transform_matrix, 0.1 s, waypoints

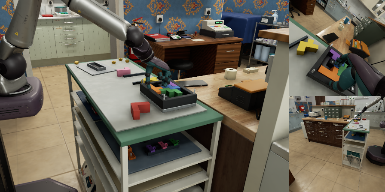R 614 -145 933, 0 2 -100, 99 11 0, 56, tips 15 11 124, 24 82 125, 6 82 125, -10 41 63, -22 40 57. Base. Camera 236 -1030 1294, 32 86 -40, 94 -34 2
matrix: -0.111 0.994 0.002 0.614 0.994 0.111 0.021 -0.145 0.020 0.004 -1.000 0.933; gripper: 0.056; thumb: 0.015 0.011 0.124; index: 0.024 0.082 0.125; middle: 0.006 0.082 0.125; ring: -0.010 0.041 0.063; little: -0.022 0.040 0.057
base: 0.000 0.000 0.000

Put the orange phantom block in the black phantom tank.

matrix: -0.111 0.994 0.002 0.614 0.994 0.111 0.020 -0.145 0.020 0.004 -1.000 0.934; gripper: 0.055; thumb: 0.015 0.012 0.124; ring: -0.010 0.041 0.066; little: -0.022 0.040 0.058
